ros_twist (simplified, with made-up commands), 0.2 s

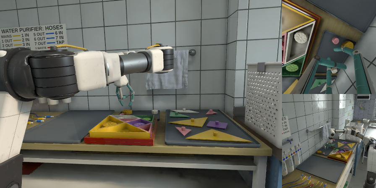R 684 -229 94, 31 -5 -95, 94 -15 31, 57, tips 0 53 155, 23 13 200, -21 12 200. Base. Camera -361 -464 324, 98 13 -15, 12 -99 -4

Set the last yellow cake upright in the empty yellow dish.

twist: {linear: {x: 0.232, y: 0.060, z: -0.006}, angular: {x: -0.03, y: -0.14, z: -0.19}}
gripper: {position: 0.057}
thumb: {thumb_x: 0.000, thumb_y: 0.000, thumb_z: 0.000}
index: {index_x: 0.000, index_y: 0.000, index_z: 0.000}
middle: {middle_x: 0.000, middle_y: 0.000, middle_z: 0.000}
cmd_vel: {linear: {x: 0.000, y: 0.000}, angular: {z: 0.00}}
